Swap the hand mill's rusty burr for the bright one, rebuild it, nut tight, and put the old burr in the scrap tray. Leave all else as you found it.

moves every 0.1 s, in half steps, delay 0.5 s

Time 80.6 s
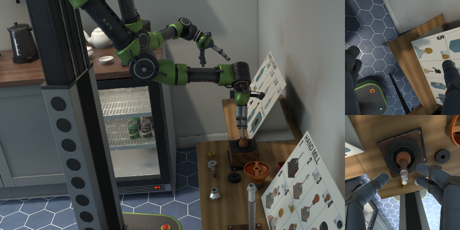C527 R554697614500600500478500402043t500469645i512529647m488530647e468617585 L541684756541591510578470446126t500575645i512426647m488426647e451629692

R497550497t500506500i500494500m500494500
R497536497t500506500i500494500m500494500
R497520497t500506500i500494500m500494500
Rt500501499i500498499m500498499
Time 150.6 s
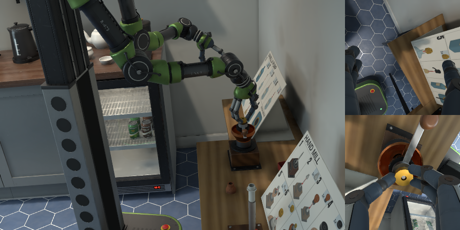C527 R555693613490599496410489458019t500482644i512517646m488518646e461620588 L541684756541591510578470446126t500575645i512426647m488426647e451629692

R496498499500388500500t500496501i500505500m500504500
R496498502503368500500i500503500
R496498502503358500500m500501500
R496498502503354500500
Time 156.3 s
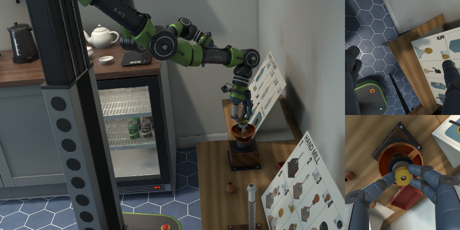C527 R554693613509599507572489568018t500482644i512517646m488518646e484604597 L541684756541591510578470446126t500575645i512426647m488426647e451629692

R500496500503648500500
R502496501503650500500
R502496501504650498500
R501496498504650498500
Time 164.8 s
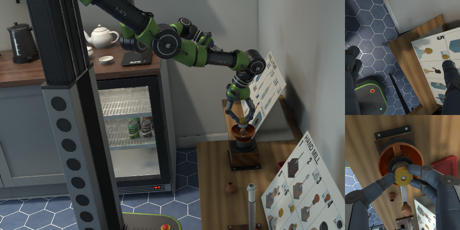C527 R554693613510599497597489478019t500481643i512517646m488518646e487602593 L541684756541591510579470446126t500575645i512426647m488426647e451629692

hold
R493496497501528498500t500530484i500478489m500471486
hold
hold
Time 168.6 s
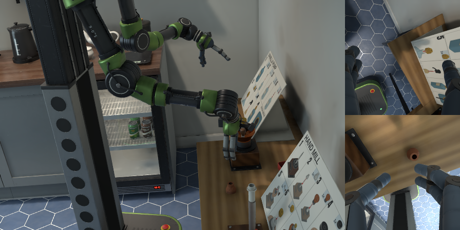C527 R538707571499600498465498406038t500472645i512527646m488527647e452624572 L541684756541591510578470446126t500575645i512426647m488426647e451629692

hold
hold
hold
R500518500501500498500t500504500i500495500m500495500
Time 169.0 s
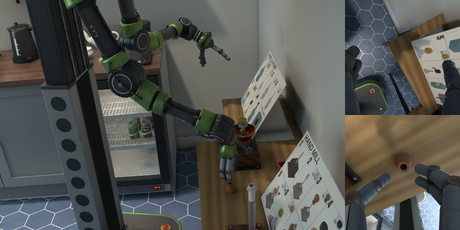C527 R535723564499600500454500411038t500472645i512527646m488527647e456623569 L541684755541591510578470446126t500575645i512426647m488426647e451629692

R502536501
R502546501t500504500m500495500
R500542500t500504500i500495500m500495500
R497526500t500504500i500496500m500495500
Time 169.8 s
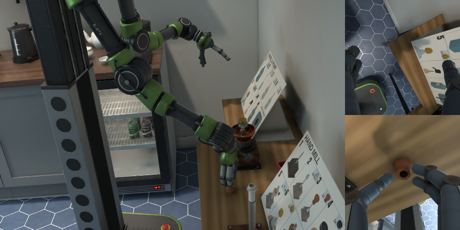C527 R535729564500600500453500411030t500476645i512523646m488523647e461620567 L541684755541591510578470446126t500575645i512426647m488426647e451629692

Rt500499500i500495500m500501500
Rt500501500i500499500m500498500
Rt500505498i500497498m500494498
Rt500507498
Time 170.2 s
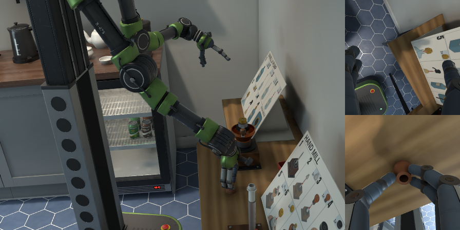C527 R535732564500600500453500412019t500481645i512517646m488517647e465618566 L541684755541591510578470446126t500575645i512426647m488426647e451629692

Rt500507497i500496498m500494498
R497494500t500507497
R500478500498500499500i500495499m500494498
R504456501498496496500t500507498m500493498
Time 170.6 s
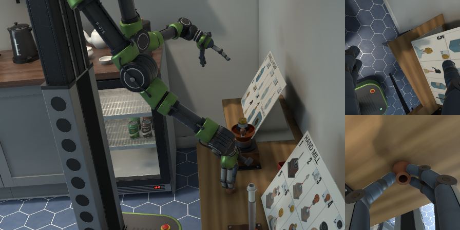C527 R535732564500600500453500412017t500481645i512515647m488517647e466618566 L541684755541591510578470446126t500575645i512426647m488426647e451629692

R521430506495492491500
R540412511491486482500i500495498
R560402518490482477500
R575400522489478473500t500508497i500494498m500491497
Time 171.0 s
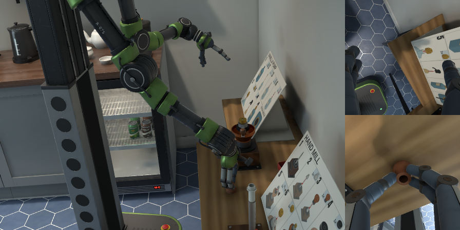C527 R535732564500600500453500412015t500483644i512515646m488516647e466618566 L541684755541591510578470446126t500575645i512426647m488426647e451629692

R584400524489476473500t500509497i500494498
R590404526490476471500
R592406526491476470500
R594408527493476471500
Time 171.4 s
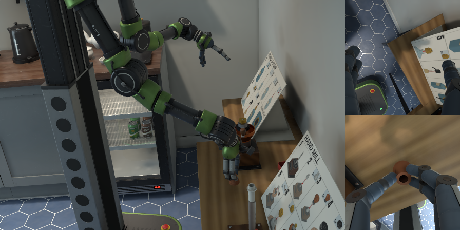C527 R540722565506600497458500409015t500483645i512514646m488516647e457622569 L541684755541591510578470446126t500575645i512426647m488426647e451629692

R595410525493476471500
R597412527494476469500
R600416526494476469500
R602418526497476469500
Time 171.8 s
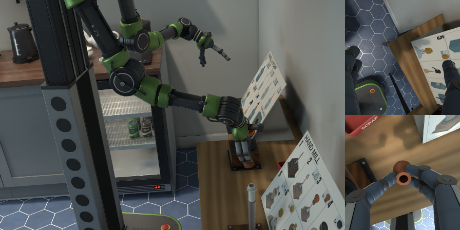C527 R551708569519598493468500405014t500483645i512514646m488516647e456623572 L541684755541591510578470446126t500575645i512426647m488426647e451629692

R602424526497478469500
R598434525498478470500
R583458521499482476500
R564480516501486480500
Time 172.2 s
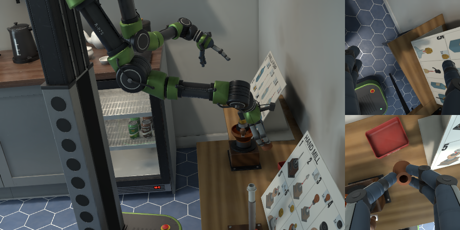C527 R569692573538592493482500402014t500483645i512514646m488516647e461621572 L541684755541591510578470446126t500575645i512426647m488426647e451629692

R538494510500490487500
hold
hold
hold
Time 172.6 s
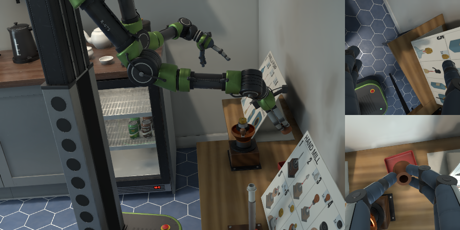C527 R586681578553585497495500400014t500483645i512514646m488516647e470616572 L541684756541591510578470446126t500575645i512426647m488426647e451629692

hold
hold
hold
R498504499e503504500 L498504499e502506501
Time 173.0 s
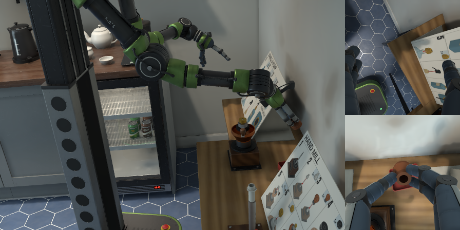C527 R593680580558581500500500400014t500483645i512514646m488516647e477612572 L541684756541591510578470446126t500575645i512426647m488426647e451629692

R498516499e503516500 L498516499e502518501
R497532497e503532500 L497532500e502534501
R497546497e503544500 L497548500e502546501
R497560497e506550499 L497560500e502554501
R498566499e507552501 L498566499e502556501
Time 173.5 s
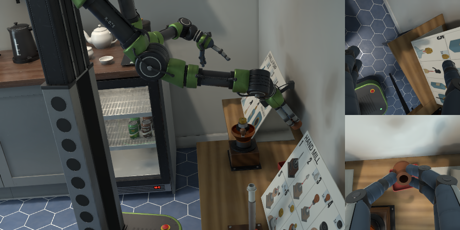C527 R593680580559581500500500400014t500483645i512514646m488516647e477612572 L541684756541591510578470446126t500575645i512426647m488426647e451629692

R497564500e506554499 L498564499e502558501
R497558500e503556500 L497560497e500558500
R497554500e502556501 L497556497e500558500
R497554500e503556500 L496556499e500558500
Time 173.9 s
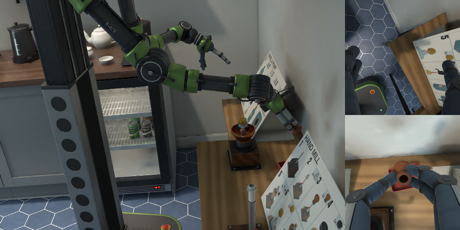C527 R593685580559581500500500400014t500483645i512514646m488516647e477616572 L541690756541591510578470446126t500575645i512426647m488426647e451633692

R498554499m500490496e503556500 L497554500e502558501
R498558499e503556500 L497558500e502558501
R498556499e503558500 L498556499e502558501
R497556497e500558500 L498556499e502558501
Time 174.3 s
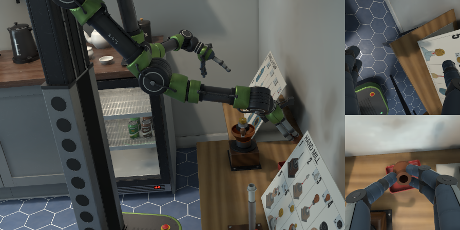C527 R593696580559581500500500400014t500483645i512514646m488516647e478624572 L541700755541591510578470446126t500575645i512426647m488426647e451642692

R497554497e500558500 L498556499e500558500
R496556499e500558500 L498556499e502558501
R497552500e502558501 L498554499e500558500
R497544500e499560502 L498544499e500558500
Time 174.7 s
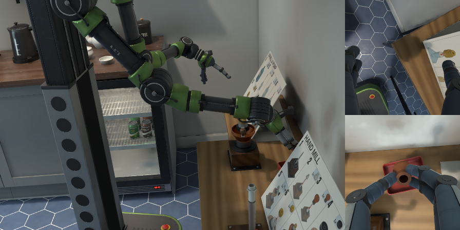C527 R593705580559581500500500400014t500483645i512514646m488515647e478634572 L541710756541591510578470446126t500575645i512426647m488426647e451651692

R498532499e497548500 L498532499e500546500
hold
hold
hold
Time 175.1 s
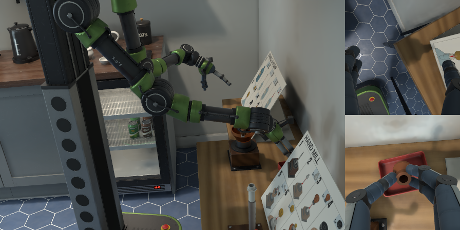C527 R593714580559581500500500400014t500483645i512514646m488515647e478643572 L541719755541591510578470446126t500575645i512426647m488426647e451660692

hold
R497514500
R497530500
R497544500
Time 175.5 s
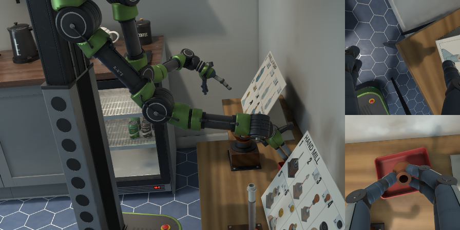C527 R593720580559581500500500400014t500483645i512514646m488515647e477651572 L541724755541591510579470446126t500575645i512426647m488426647e451668692

R497546500
R496542499 L497498500
R496532499
hold
hold
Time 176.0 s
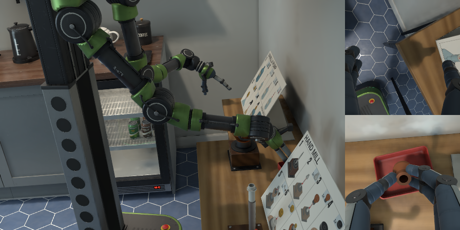C527 R593722580559581500500500400014t500483645i512514646m488515647e478651572 L541724755541591510578470446126t500575645i512426647m488426647e451669692

R498502499
hold
R498498499
hold
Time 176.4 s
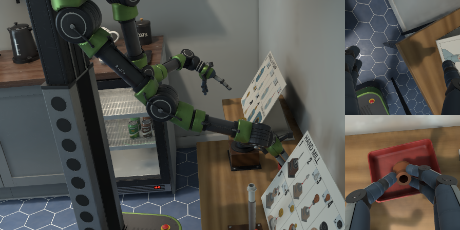C527 R593728580559581500500500400014t500483645i512514646m488515647e481648571 L541724755541591510578470446126t500575645i512426647m488426647e451669692

Rt500506498i500495498m500493497
Rt500502499i500498499m500497499
R497496500t500499500i500501500m500501500
Rt500498500i500502500m500502500
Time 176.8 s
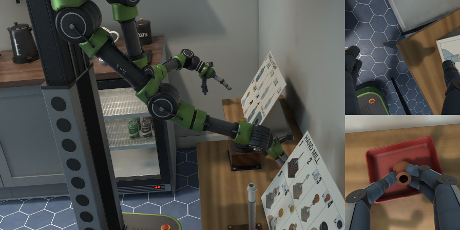C527 R593730580559581500500500400014t500483645i512514646m488515647e483648571 L541724756541591510578470446126t500575645i512426647m488426647e451669692

R497492500t500497500i500504500m500504500
R497474500t500496500i500505500m500504500
R496452499t500488500i500514500m500512500
R490422500t500480500i500521500m500519500
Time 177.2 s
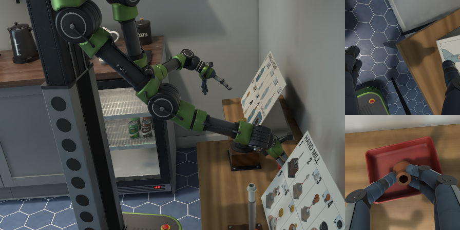C527 R593730580559581500500500400015t500483645i512514646m488516647e483648571 L541724756541591510578470446126t500575645i512426647m488426647e451669692

R481400498t500475500i500526500m500525500
R473382499t500481500i500521500m500521500
R468374498
R466370498
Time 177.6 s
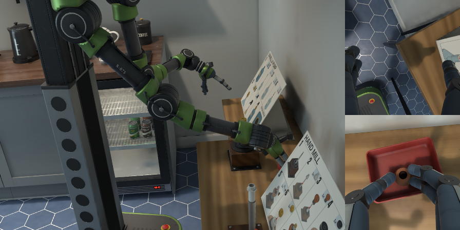C527 R593729580559581500500500400022t500479645i512517646m488519647e482648571 L541724756541591510578470446126t500575645i512426647m488426647e451669692

R464368500
R464368500
R464368500
R463368498
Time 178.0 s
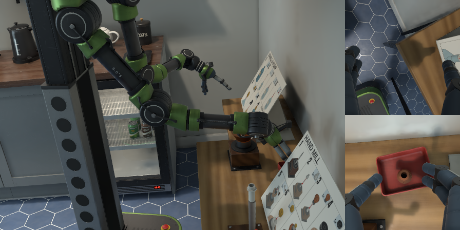C527 R591715580559581500501500400070t500455645i512542647m488542647e474654572 L541724756541591510578470446126t500575645i512426647m488426647e451669692

R463368498
R462370500
R463374498
R466390498
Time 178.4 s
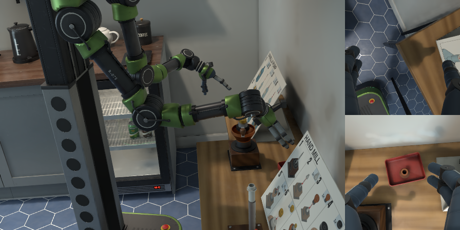C527 R586695580559581500500500400079t500452645i512548646m488548647e468658573 L541724756541591510578470446126t500575645i512426647m488426647e451669692

R470412499
R478446498
R487472500
hold
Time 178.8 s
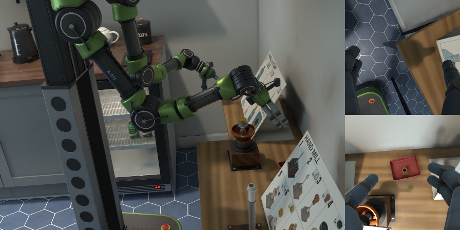C527 R581674580559581500500500400079t500451645i512548646m488548647e467658573 L541724756541591510578470446126t500575645i512426647m488426647e451669692

hold
hold
hold
hold
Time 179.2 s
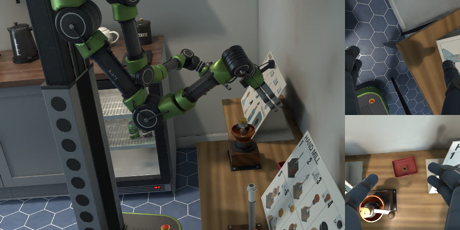C527 R576659580559581500500500400079t500451645i512548646m488548647e469657572 L541724756541591510578470446126t500575645i512426647m488426647e451669692

hold
hold
hold
hold
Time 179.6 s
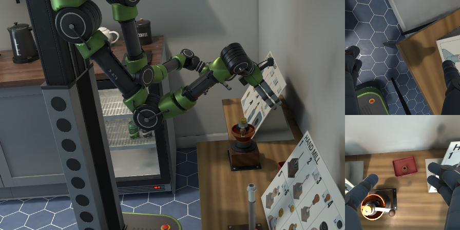C527 R575658580559581500500500400079t500451645i512548646m488548647e469657572 L541724756541591510578470446126t500575645i512426647m488426647e451669692

hold
R497498497
hold
hold
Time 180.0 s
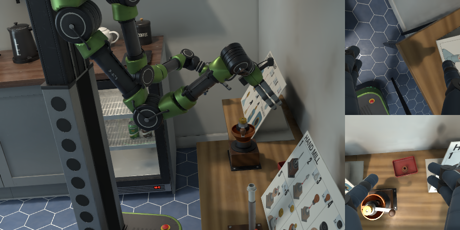C527 R575658580559581500500500400079t500451645i512548646m488548647e469657572 L541724756541591510578470446126t500575645i512426647m488426647e451669692

hold
hold
hold
hold
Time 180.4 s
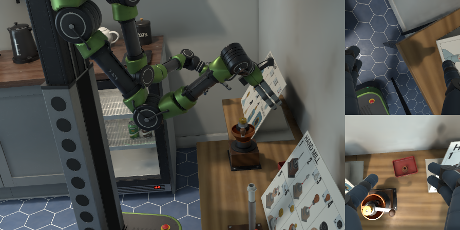C527 R575658580559581500500500400079t500451645i512548646m488548647e469657572 L541724756541591510578470446126t500575645i512426647m488426647e451669692

done
